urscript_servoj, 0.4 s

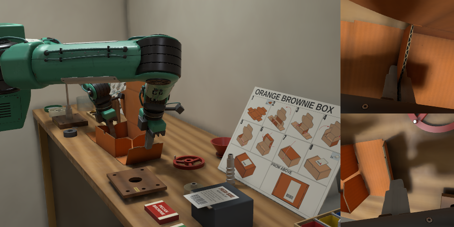R joints 95 43 -116 112 -85 49 -118, 513 -124 75, -1 36 -93, 3 -93 -36, 0. L joints 84 49 -112 119 -120 67 -99, 504 214 21, 22 1 -98, 3 -100 0, 2. Torso joints 714. Base. Camera -32 -1345 521, 45 86 -24, 88 -47 -3
servoj([1.6578, 0.7477, -2.0248, 1.9529, -1.4827, 0.8519, -2.0650]) # right
rq_move(255) # right
servoj([1.4689, 0.8548, -1.9472, 2.0805, -2.1007, 1.1686, -1.7352]) # left
rq_move(249) # left
set_torso([0.714])
set_base([0.000, 0.000, 0.0000])

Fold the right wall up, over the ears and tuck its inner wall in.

servoj([1.5727, 0.7653, -2.0075, 1.9247, -1.4384, 0.7163, -2.1556]) # right
servoj([1.4528, 0.8428, -1.9579, 2.0654, -2.1145, 1.1636, -1.7298]) # left
rq_move(255) # left
set_torso([0.712])
set_base([0.000, 0.000, 0.0003])
